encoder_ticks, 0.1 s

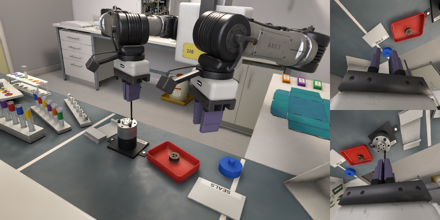R joints 95 5 -89 60 93 -94 -108, 628 9 165, 0 0 -100, -30 -95 0, 3. L joints 95 27 -84 57 89 -99 -13, 681 247 189, 0 0 -100, -68 -73 0, 24. Torso joints 222. Base. Camera 1070 363 414, -78 -43 -46, -51 86 6
3129,2110,1040,2730,3109,980,822,3,3127,2357,1087,2691,3063,922,1897,24,222,0,0,2048

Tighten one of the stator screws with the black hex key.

3131,2109,1035,2731,3112,983,1135,0,3126,2357,1087,2692,3062,923,1898,24,223,0,0,2048
